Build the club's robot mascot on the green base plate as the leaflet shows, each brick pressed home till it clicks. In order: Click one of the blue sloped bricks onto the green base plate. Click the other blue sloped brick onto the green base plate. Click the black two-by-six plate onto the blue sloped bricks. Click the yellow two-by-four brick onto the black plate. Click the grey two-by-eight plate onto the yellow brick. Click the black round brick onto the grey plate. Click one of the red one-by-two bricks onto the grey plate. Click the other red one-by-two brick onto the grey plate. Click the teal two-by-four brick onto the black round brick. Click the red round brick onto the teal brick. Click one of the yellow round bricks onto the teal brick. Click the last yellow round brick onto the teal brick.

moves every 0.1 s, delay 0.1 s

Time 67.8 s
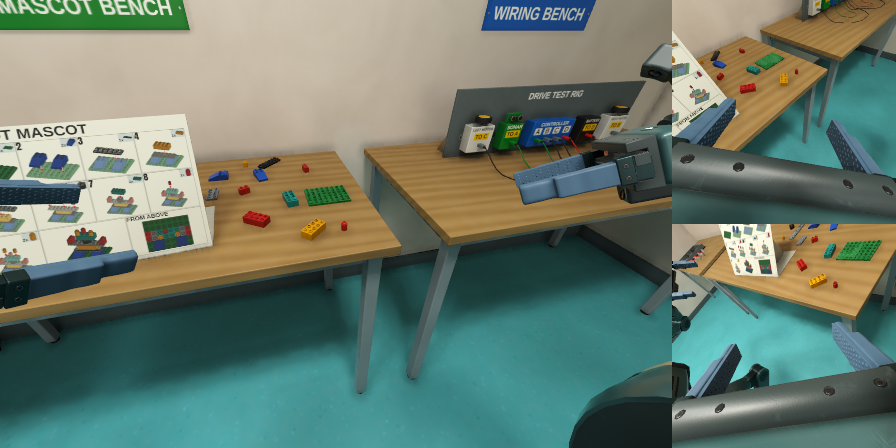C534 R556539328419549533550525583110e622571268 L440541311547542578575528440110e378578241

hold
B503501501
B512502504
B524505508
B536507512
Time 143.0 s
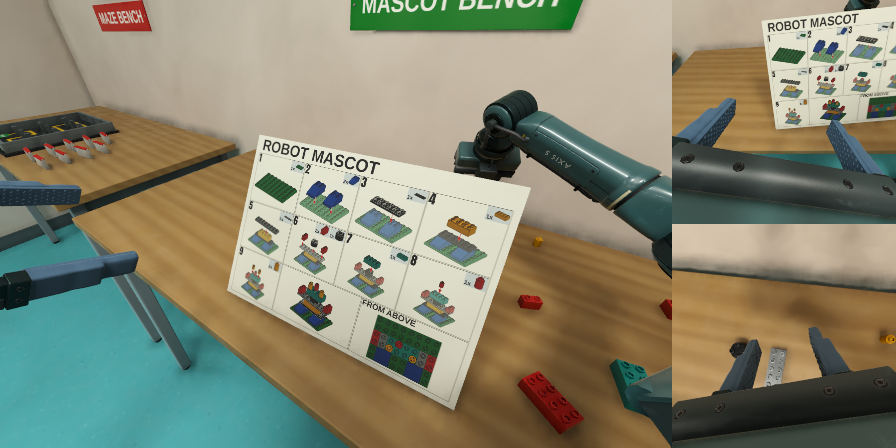C534 R578577396513588546596500473058e605550308 L440541311547542578575528440110e377578241

R472523480494515502500
R474522484494515502500e488504509
R477521487495513502500e487504510
R482516490496511502500
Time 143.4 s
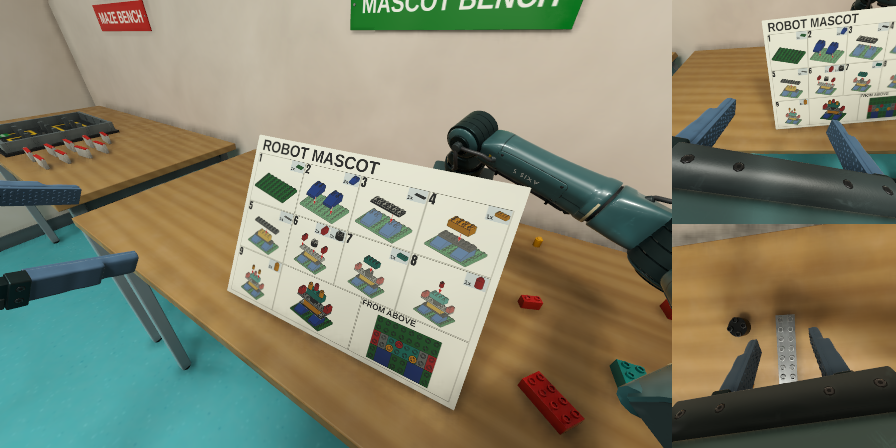C534 R566587388519592534588500452058e601552311 L440541311547542578575528440110e377578241

R487512493497508502500
R493506496
hold
hold
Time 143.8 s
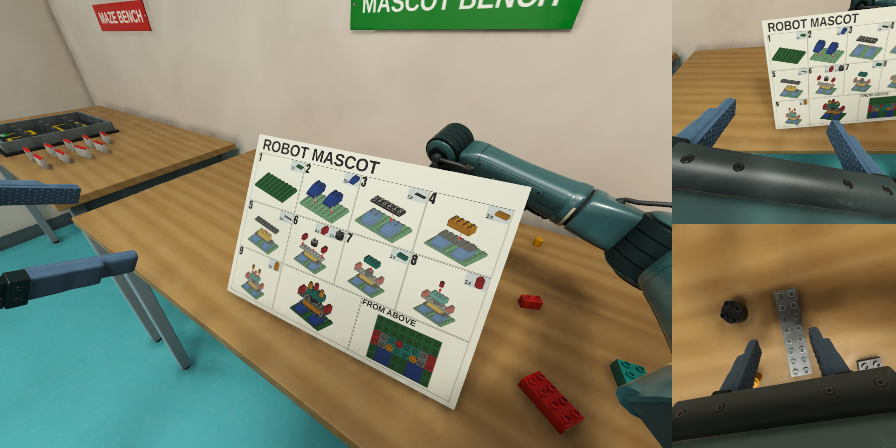C534 R560592384520594528581500442058e597554313 L440541311547542578575528440110e377578241

hold
R506511499500501500500
R511521498500502500500
R510522499
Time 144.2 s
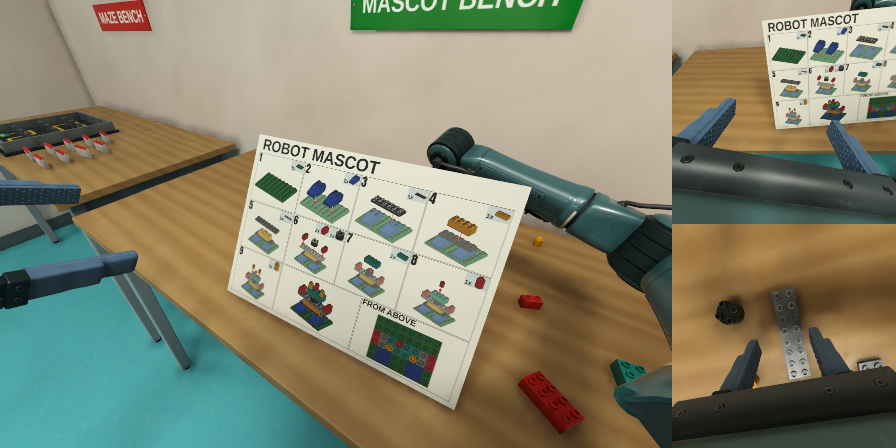C534 R562595384520594528581500441058e598555312 L440541311547542578575528440110e378578241

R505517500
R501511500
R500507500
hold
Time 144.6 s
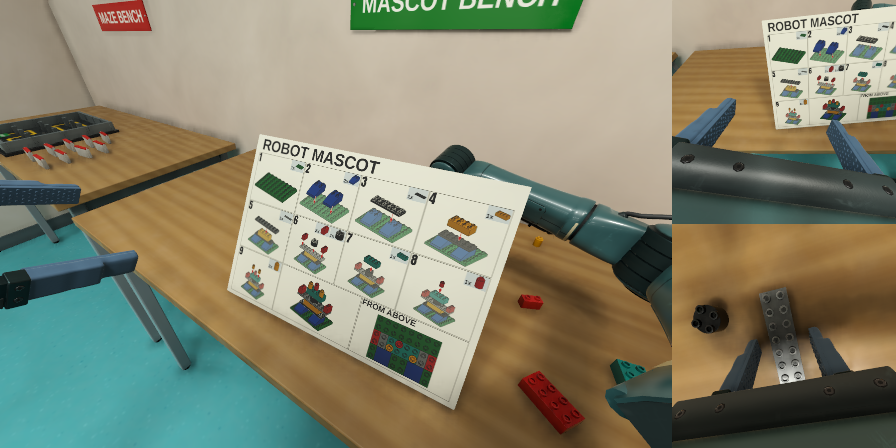C534 R563602384520594528580500441058e599557311 L440541311547542578575528440110e377578241

hold
R500500500500500500460
R500500500500500500460
R500500500500500500460
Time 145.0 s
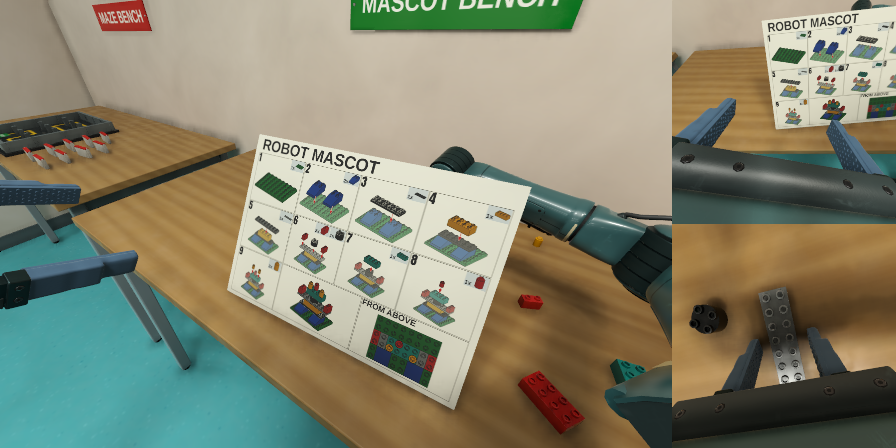C534 R563602384520594528580500441050e599557311 L440541311547542578575528440110e377578241

R500500500500500500460
R500500500500500500463
hold
hold
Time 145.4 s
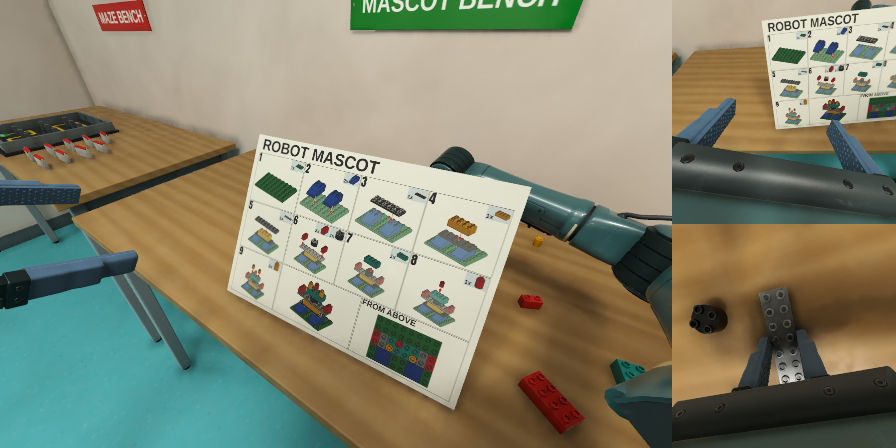C534 R563602384520594528580500441031e599557311 L440541311547542578575528440110e377578241

hold
R500490500 L488503495498496499500
R500480500500499500500 L475506488496492498500
R500479500500494500500 L463509482494489497500
R500485499500489500500 L456511480493487496500
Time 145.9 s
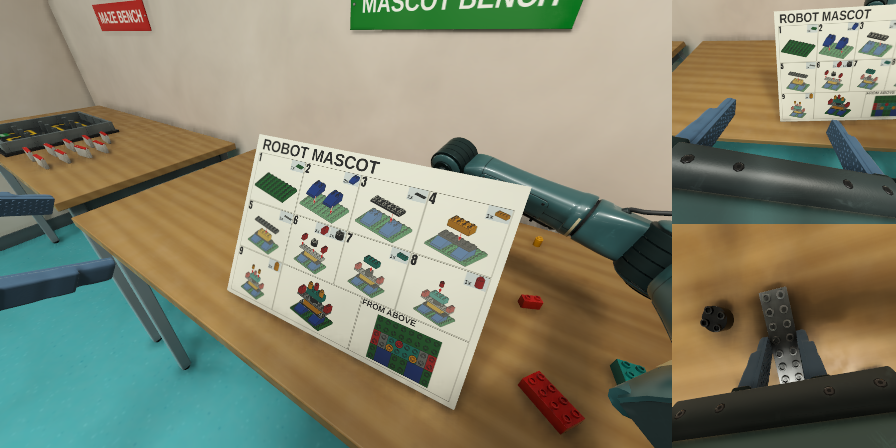C534 R563597384520594528581500442031e600556311 L433543307542544580580524445110e376578236

R501487499500485500500 L453511479493485496500e500509461
R501485498500482500500 L452512478492485495500e505513468
R502485497500481501500 L452512477493485495500e509515474
R503486496500481501500 L453512478493484495500e510515478
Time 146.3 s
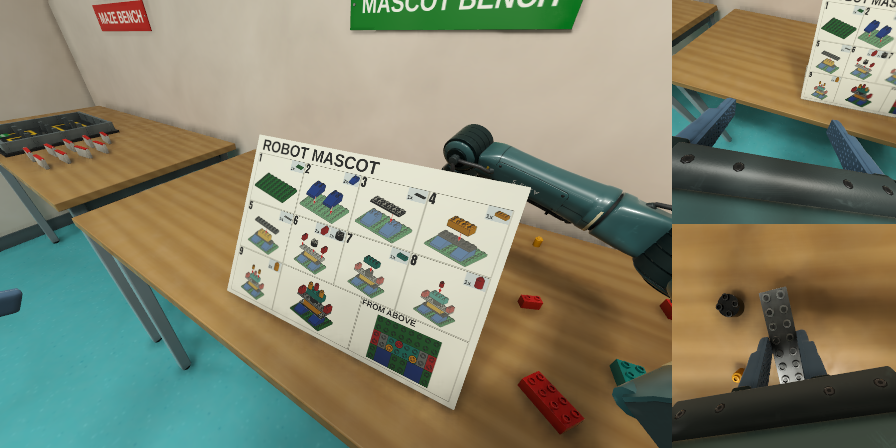C534 R564591383513594532593500463031e603554309 L413548298528551582591513461110e375582219

R503487495500481500500 L455511479494485494500e510513483
R504488494499482500500 L459510481494486494500e508510487
R505489492499482500500 L467509485495489496500
R506489491500481501500 L476506489497491497500
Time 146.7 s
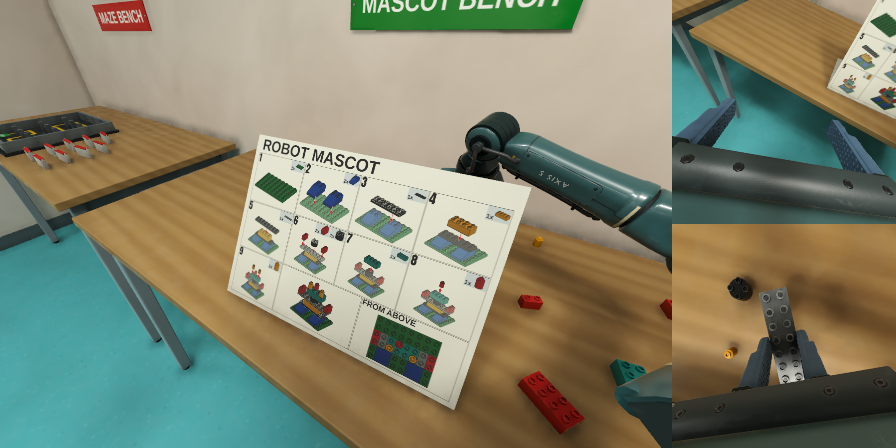C534 R565585381504594534599500490031e607551305 L394552290515556582598502481110e380588211

R506490491500481501500 L486504494
R507491491500481500500
R507492490500481500500
R507492490500482500500
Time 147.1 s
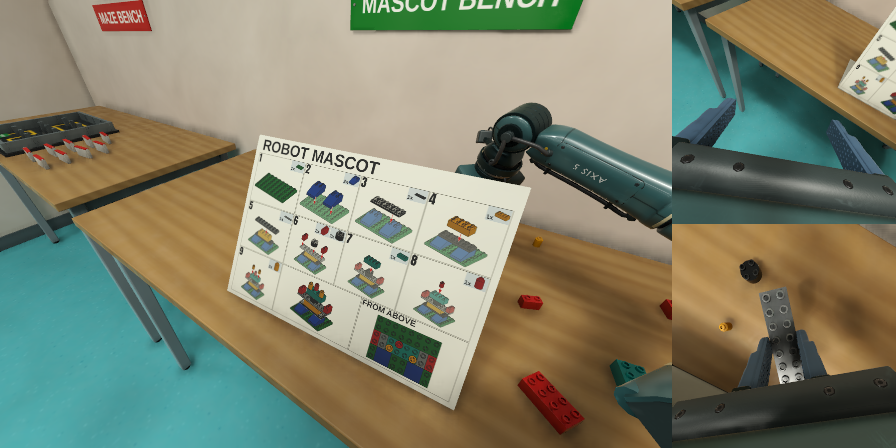C534 R568581377494594534598500518031e612549299 L389554288511557581599500486110e381589209

R506491491500483501500
R505491492500484501500
R504493494500487500500
R502494496500490500500
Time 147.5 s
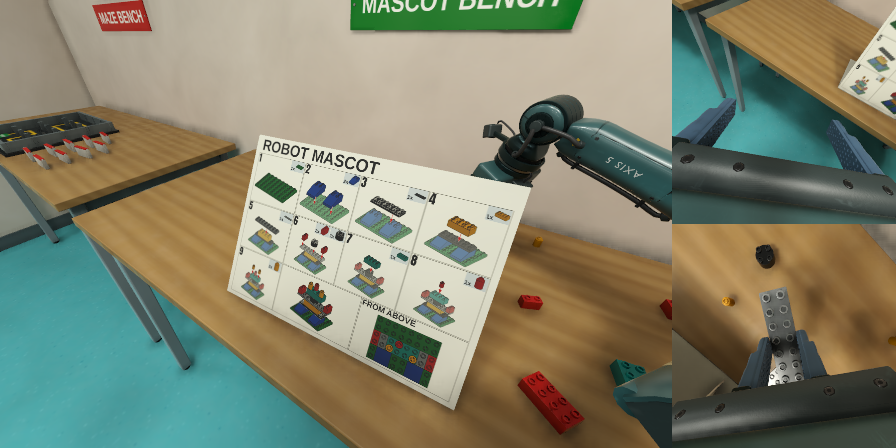C534 R571577373485594532591500542031e616547294 L389554288511557581599500486110e381589209

R501497498
R501499499
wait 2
B500500499
B501501493
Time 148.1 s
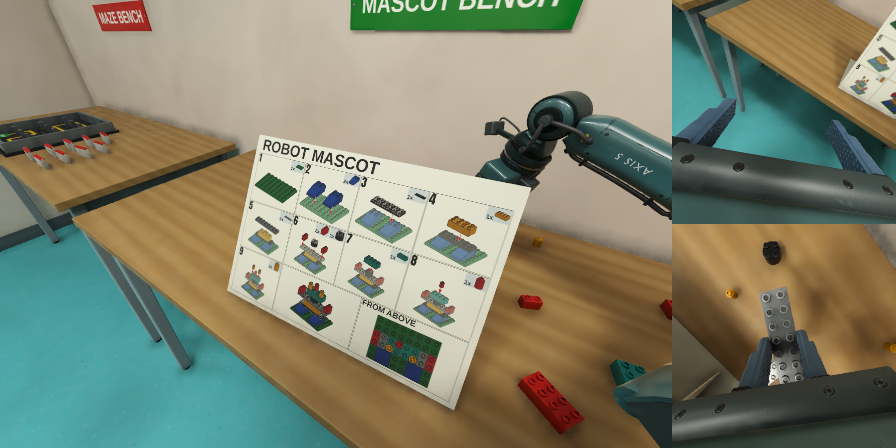C534 R571576372483594531588500548031e617547293 L389554288511557581599500486110e381589209

B504502482
L500500500 B507502469
B509503457
B511504447
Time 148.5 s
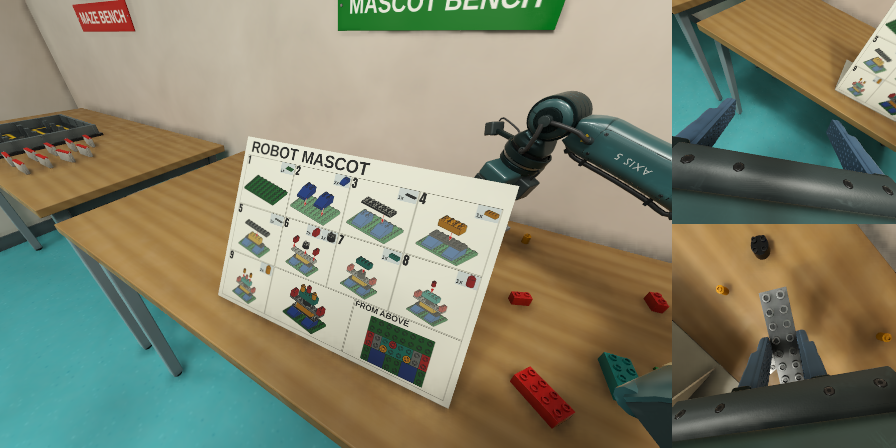C534 R571576372483594531588500547031e617547293 L389554288511557581599500486110e381589209

B513505438
B515505431
B516505427
B517505424
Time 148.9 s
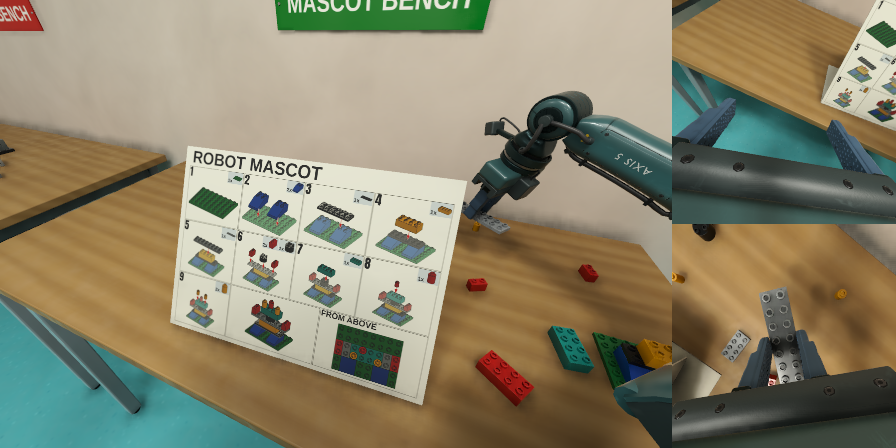C534 R571576372483594531588500547031e617547293 L389554288511557581599500486110e381589209

B516505423
B516505425
B515505430
B514505436
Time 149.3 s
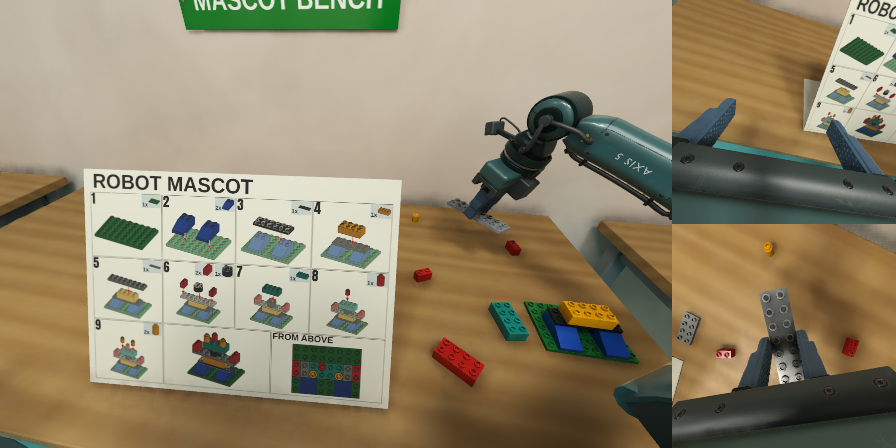C534 R571576372483594531588500547031e617547293 L389554288511557581599500486110e381589209

B512504444
B509503455
B507502467
B504502479
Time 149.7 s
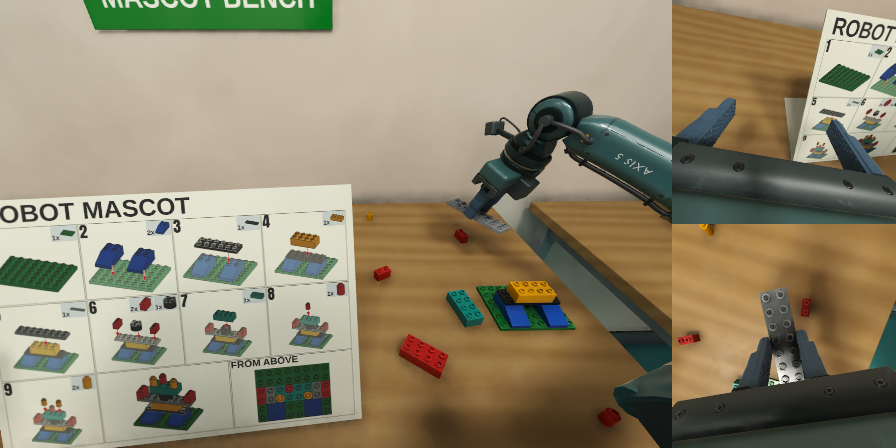C534 R571576372483594531588500547031e617547293 L389554288511557581599500486110e381589209

hold
hold
hold
hold
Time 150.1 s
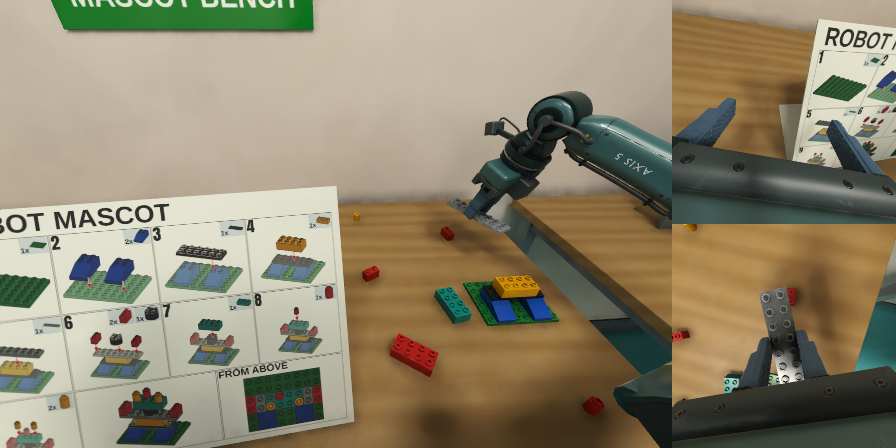C534 R571576372483594531588500548031e617547293 L389554288511557581599500486110e381589209

hold
R501501498500496500500
R502502496500491500500
R504502494500487500500
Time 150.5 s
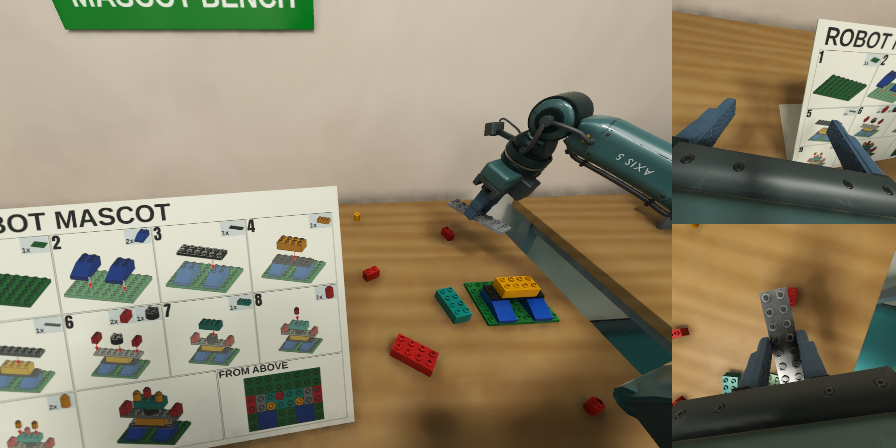C534 R571577371482594530586500551031e617547293 L389554288511557581599500486110e381589209

R505502493500484500500
R505503493500483501500
R505503493500483501500
R505503492500483500500
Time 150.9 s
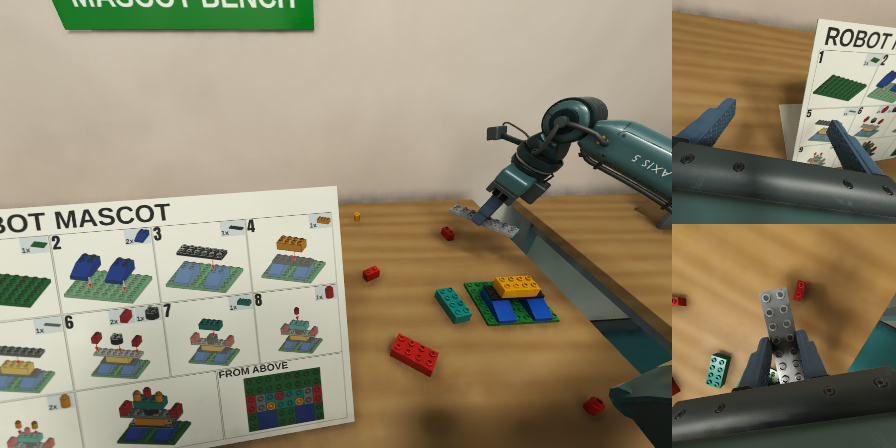C534 R573578369475594525572500570031e619546290 L389554288511557581599500486110e381589209

R505503492500483500500
R505503492500483500500
R505503492499483500500
R505503492499483500500
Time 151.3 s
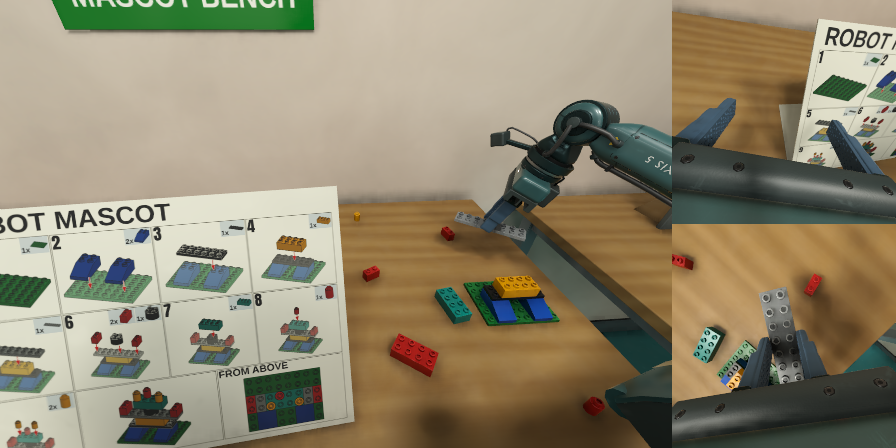C534 R576579365470594518552500586031e620546288 L389554288511557581599500486110e381589209

R505503492500484500500
R506503492500484500500
R506503492500483501500
R506503492500483500500
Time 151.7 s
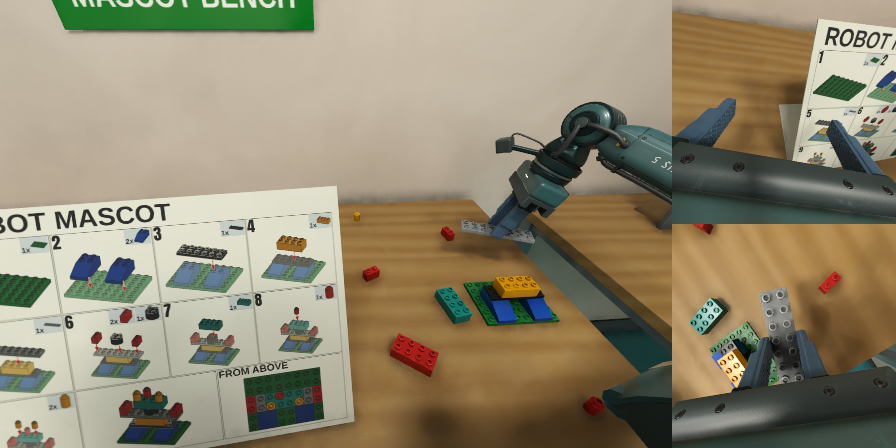C534 R578581362467594510529500596031e620546287 L389554288511557581599500486110e381589209

R505503492500483500500
R505503492500484500500
R505503493500486500500
R505502494500489500500
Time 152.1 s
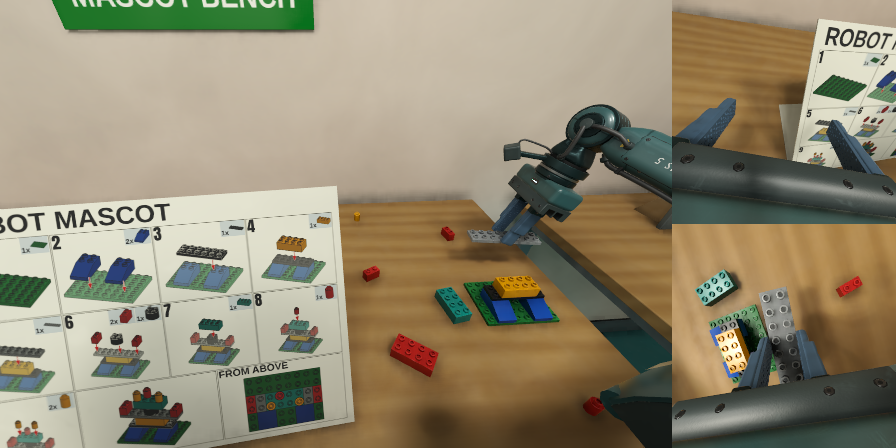C534 R580582358465594502505500600031e621546287 L389554288511557581599500486110e381589209

R503502496500491500500
hold
R500500500
hold
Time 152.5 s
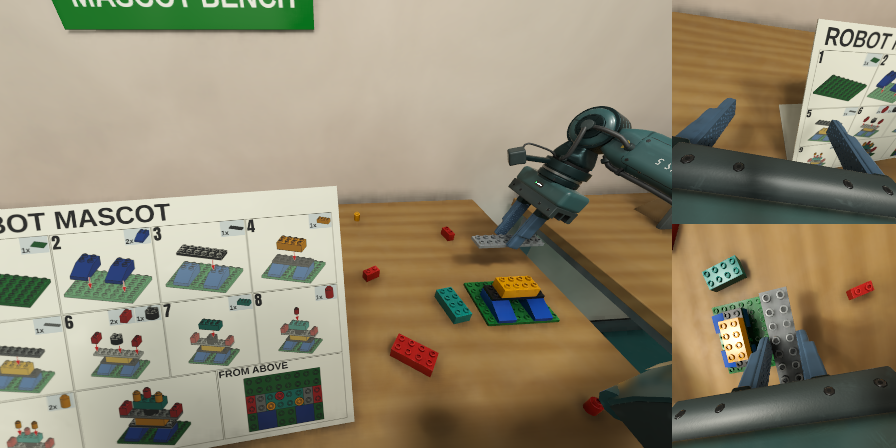C534 R581582357466594498494500600031e620546287 L389554288511557581599500486110e381589209

R500500500500500500500
R500500497
R498499483
R495498468
R494500461
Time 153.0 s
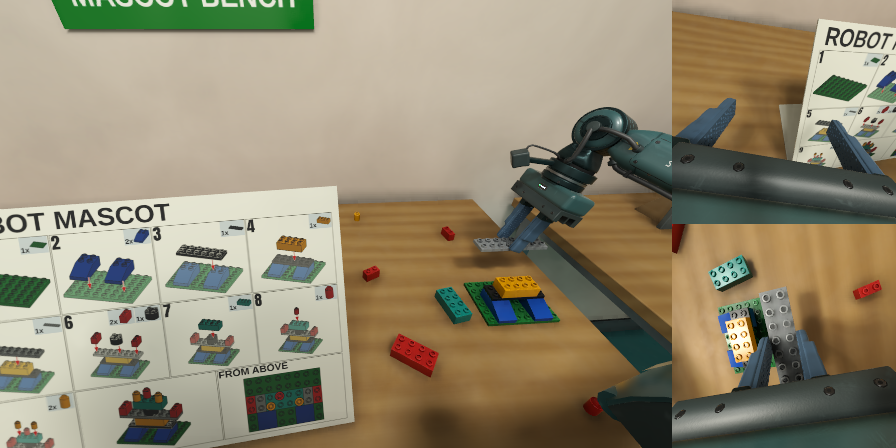C534 R581582352466594498494500600031e622545285 L389554288511557581599500486110e381589209

R495505462500501500500
R496510472
R498512484
R499510493
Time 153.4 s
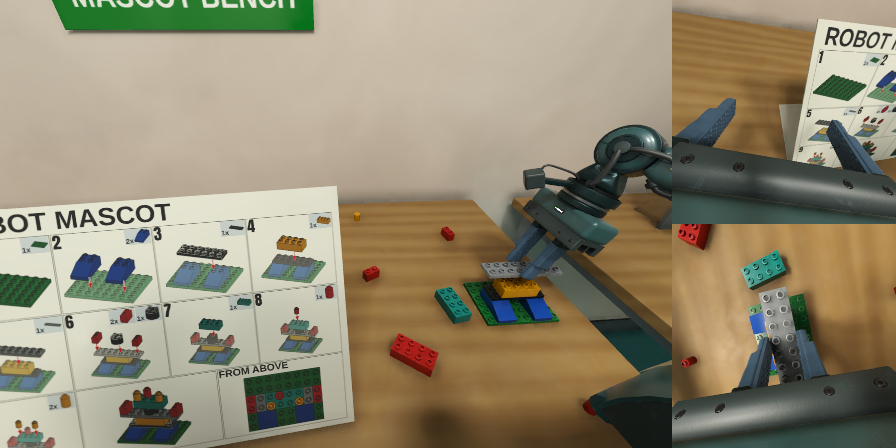C534 R578585338466594499495500600031e627538271 L389554288511557581599500486110e381589209

R500506498
R500503500
hold
hold
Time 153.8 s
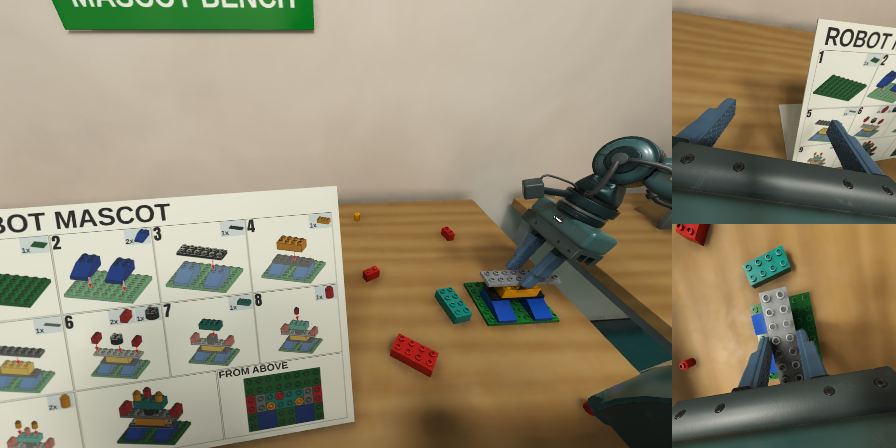C534 R578588337466594499495500600031e627537269 L389554288511557581599500486110e381589209

hold
R501501500501500500500
R501503500
R501504499
R500504500
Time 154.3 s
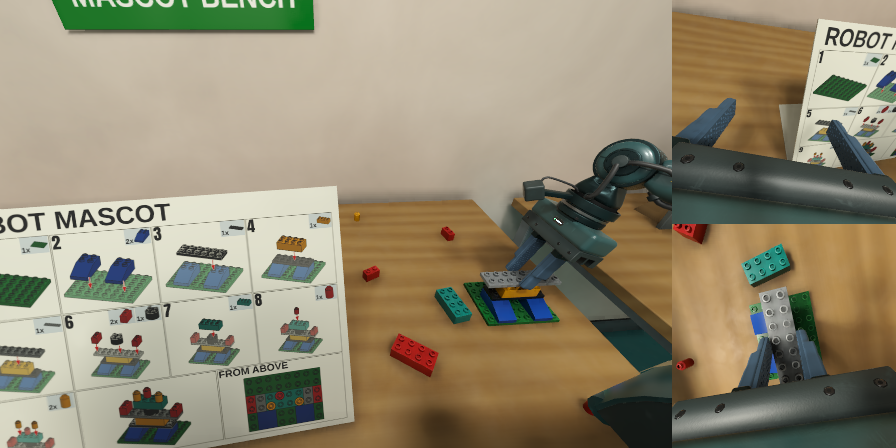C534 R579588337466594499495499600031e627537269 L389554288511557581599500486110e381589209

R500504500
R500505500
R500506500500500499500
R500508500
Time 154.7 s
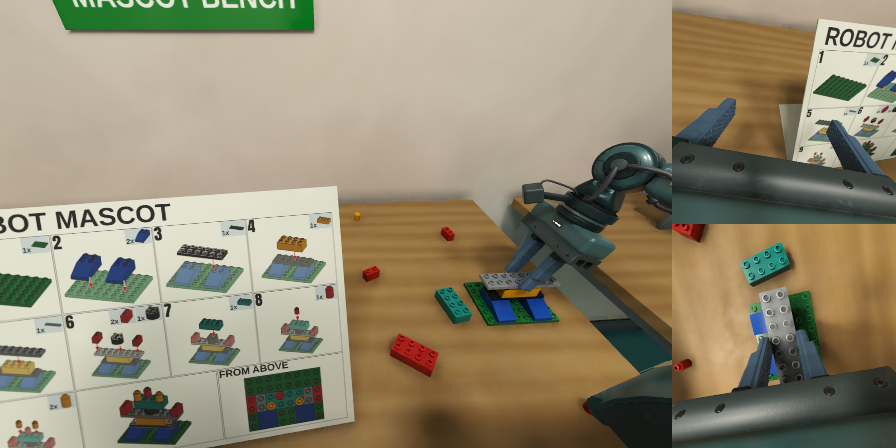C534 R579589337466594500495498600031e628537269 L389554288511557581599500486110e381589210

R500509500
R500511500
R500513500
R500512500
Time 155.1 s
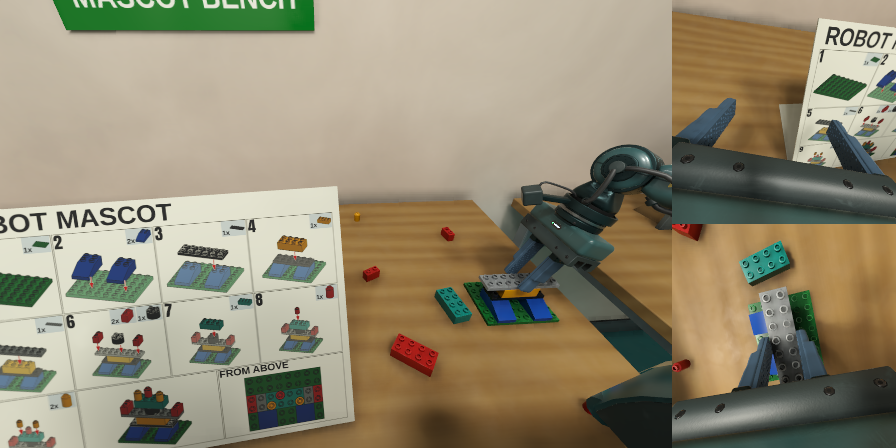C534 R579590337466594500495498600031e628537269 L389554288511557581599500486110e381589210

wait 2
R500506500
R500501500499500500510
R500500499499500500508
hold
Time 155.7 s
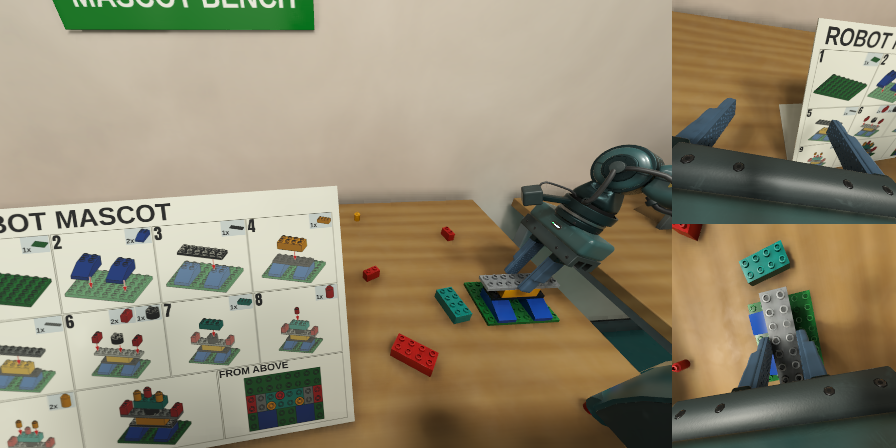C534 R579590337466594500495499600032e627537269 L389554288511557581599500486110e381589209

R500499500
hold
hold
hold
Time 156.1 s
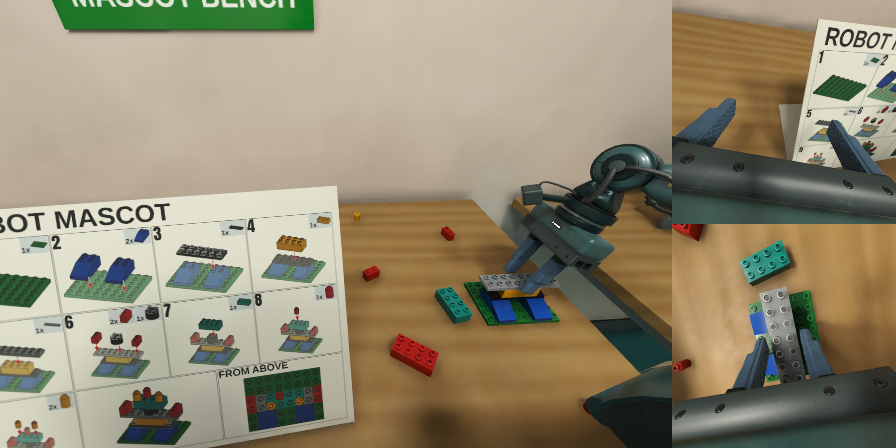C534 R579590337466594499495499600039e627537269 L389554288511557581599500486110e381589209

R500489500
R498480501
R485481506500501502500
R469488512500501505520
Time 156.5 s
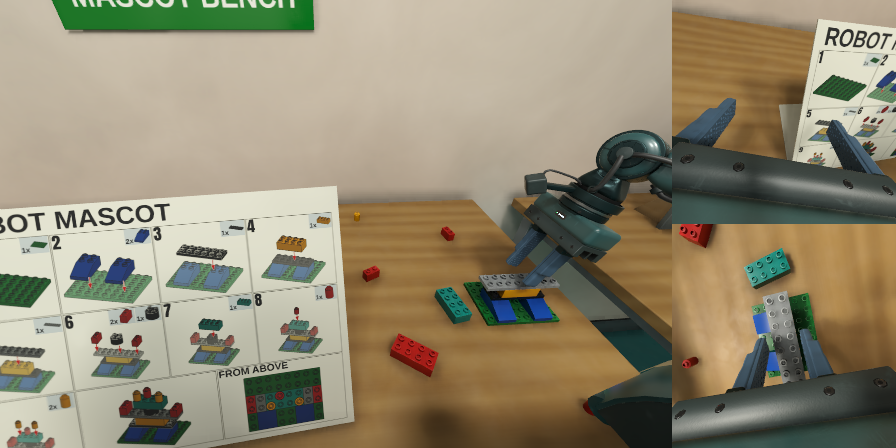C534 R578584338466594500495499600039e627537269 L389554288511557581599500486110e381589209

R458492516500502506500
R452493519500503507500
R450495520500503507500
R450496520500503507500e483515534
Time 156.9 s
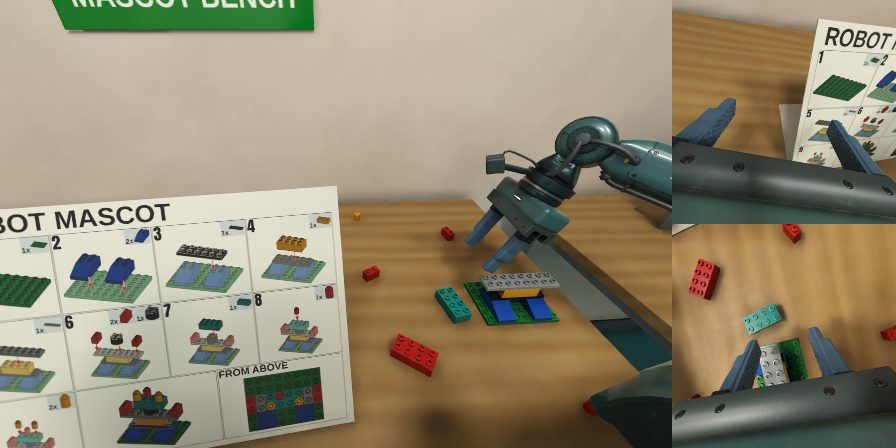C534 R559581345457590501499499600059e624543281 L389554288511557581599500486110e381589209

R451496520500503507500e480511534
R451497520500503507500
R450498519500502507500
R450499520500503508500
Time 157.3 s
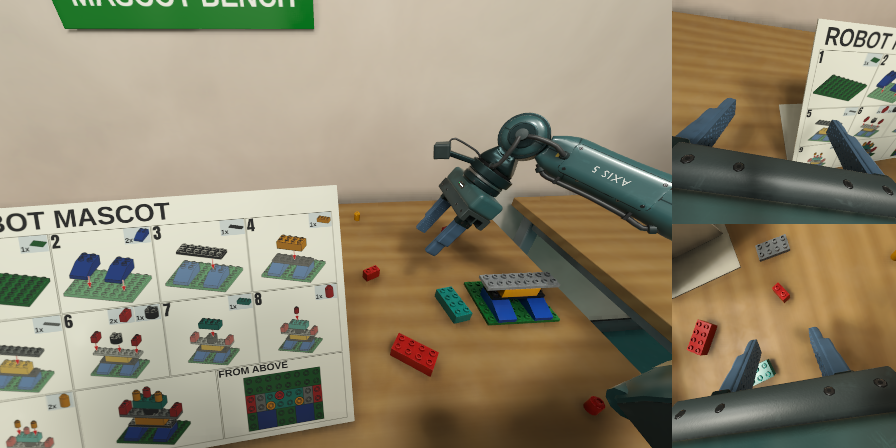C534 R538579353448586502503499600059e615549295 L389553288511557581599500486110e381589209

R450499520501503508500
R451500520501503507500
R450501520501503507500
R450502520501503507500
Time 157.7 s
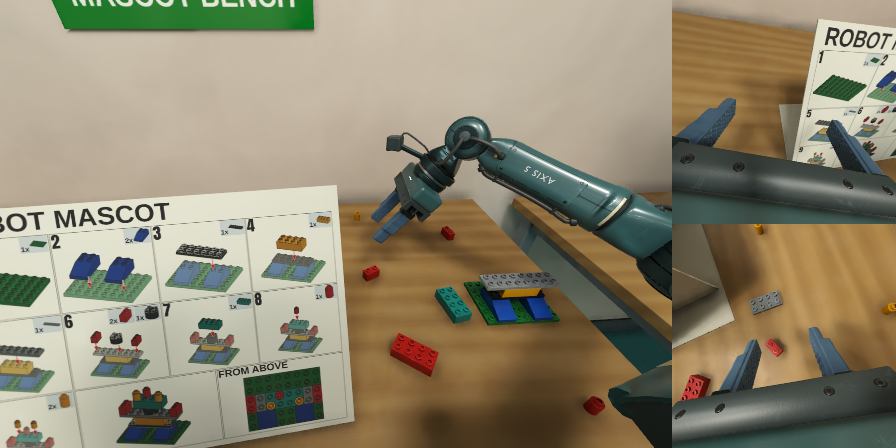C534 R516578362439579505507500600059e603554308 L389553288511557581599500486110e381589209

R451502519501503507500
R452503519501503508500
R451504520501503508500
R451505520501503507500
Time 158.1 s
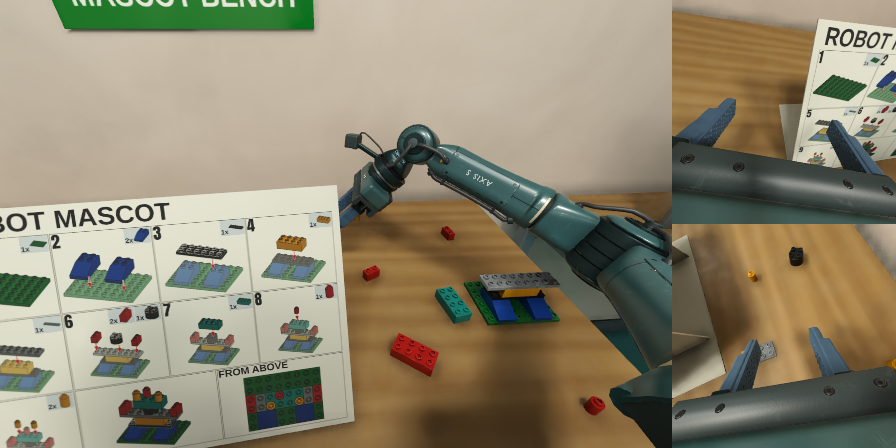C534 R495579371431572508511500599059e589558317 L389553288511557581599500486110e381589209

R451505520501503507500
R451506520501503507500
R452508520502503507500
R453510519502503507500
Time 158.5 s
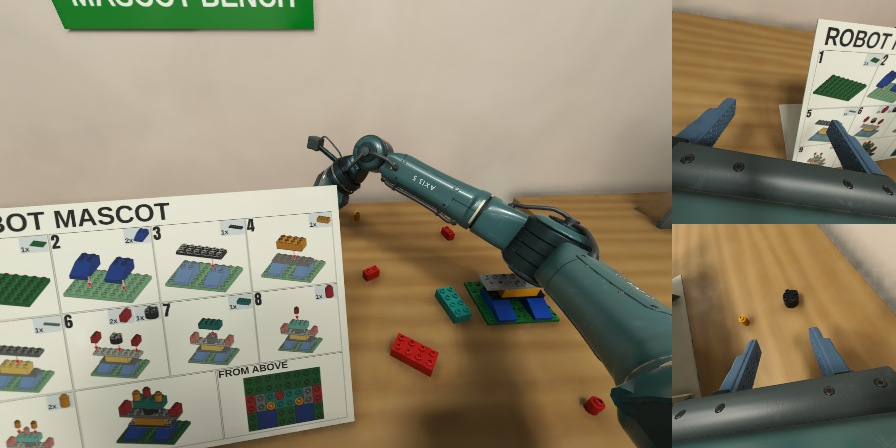C534 R473582380424565511515500599059e572562323 L389553288511557581599500486110e381589209

R456512517501503507500
R460512516501503507500
R469511513502503505500
R478510509502502504500
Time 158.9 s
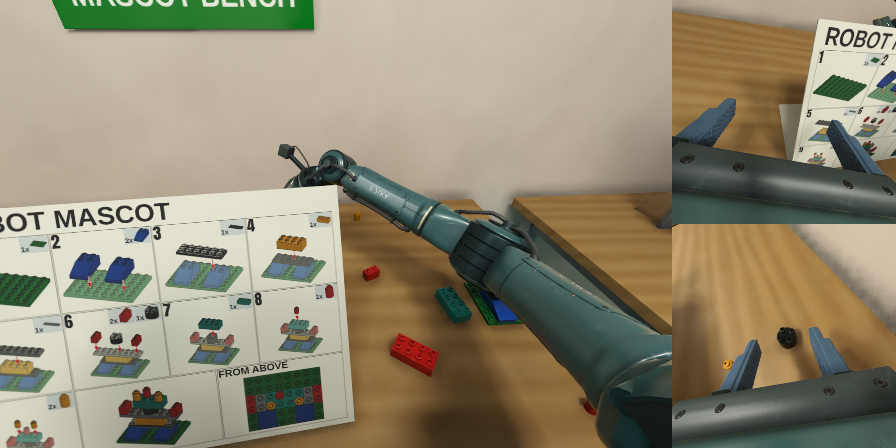C534 R455586387419557515519501598059e554565325 L389554288511557581599500486110e381589209

R489506505501501502500
hold
hold
hold
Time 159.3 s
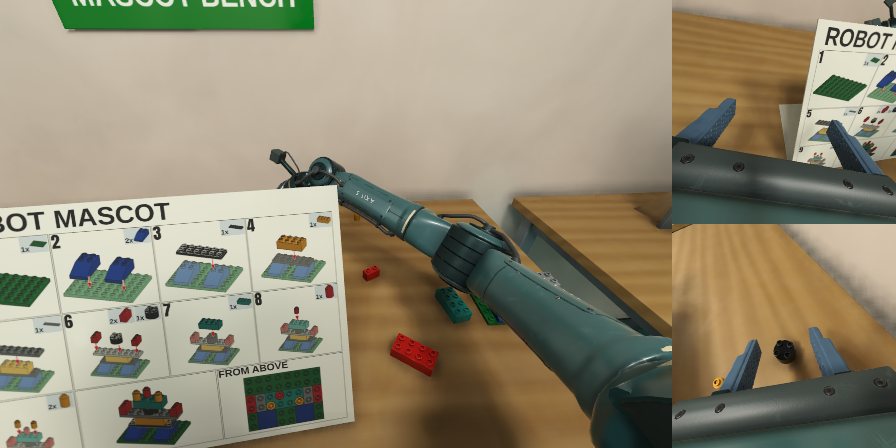C534 R451588388418554517520500598059e547566325 L389553288511557581599500486110e381589209

R495512498
R490522496
R491523497
R494517500
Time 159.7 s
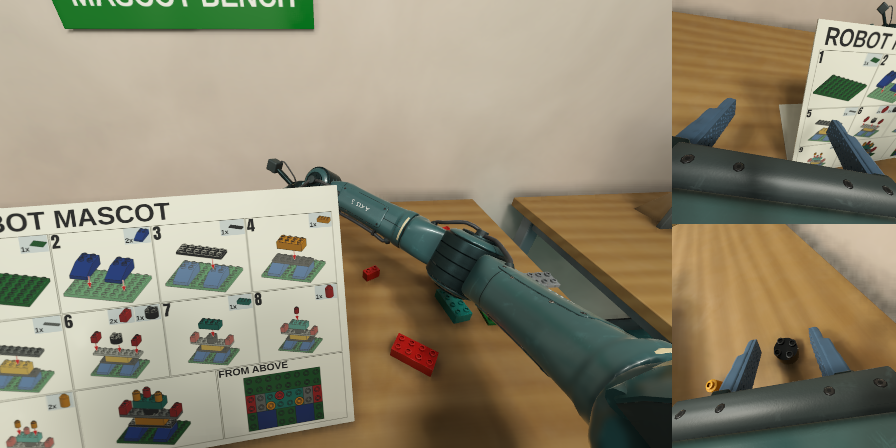C534 R448594387418555517520500598059e545568324 L389554288511557581599500486110e381589209

R497512500
R499507500
R500503500
hold
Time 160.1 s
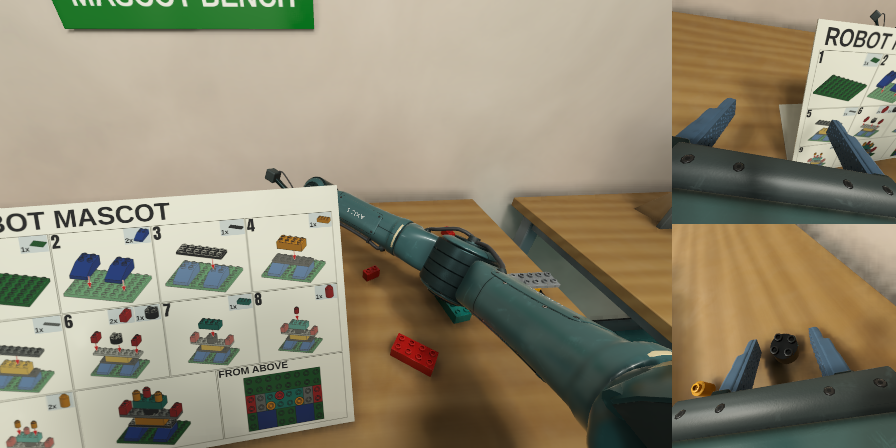C534 R447599388418555517520500598059e543570323 L389553288511557581599500486110e381589209

hold
R500500500500500500460
R500500500500500500460
R500500500500500500460
